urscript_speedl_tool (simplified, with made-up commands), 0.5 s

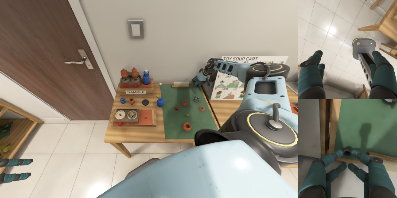R 385 564 586, -7 97 25, -96 0 -28, 16, tips 19 -17 130, 19 15 130, -19 8 128, -19 -9 128. L -404 338 -19, 0 100 0, 88 0 47, 112, tips 19 66 131, 19 -66 131, -19 -66 131, -19 66 131. Base. Head -28 53. Camera 597, 0 80 60, 100 0 0

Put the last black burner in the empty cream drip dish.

right: speedl(in_tool([0.009, 0.187, -0.124, -0.09, 0.09, -0.61]), a=5)
right: rq_move(252)
right: set_thumb([0.000, -0.001, 0.001])
right: set_index([0.000, 0.000, 0.001])
right: set_middle([0.000, 0.003, 0.002])
right: set_ring([0.000, 0.000, 0.001])
left: speedl(in_tool([-0.001, -0.001, 0.000, 0.00, 0.00, 0.00]), a=5)
left: rq_move(0)
left: set_thumb([0.000, 0.000, 0.000])
left: set_index([0.000, 0.000, 0.000])
left: set_middle([0.000, 0.000, 0.000])
left: set_ring([0.000, 0.000, 0.000])
set_base([0.000, 0.000, 0.000])
set_head([0.00, 0.00])
